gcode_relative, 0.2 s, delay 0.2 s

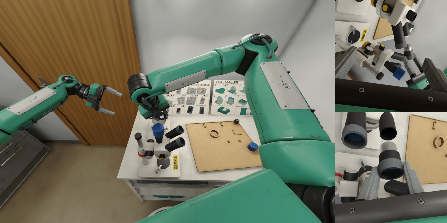R 494 -107 321, 23 -35 -91, 4 -93 37, 39. L 645 98 327, -29 -81 -50, 9 -54 83, 110. Base. Camera 135 -22 691, 70 -22 -68, -30 -95 0

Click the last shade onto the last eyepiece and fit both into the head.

T1 G91 G1 X0.2 Y-0.7 Z-0.2 A0.0 B0.0 C0.0 S26.8
T2 G91 G1 X0.2 Y-0.7 Z-0.1
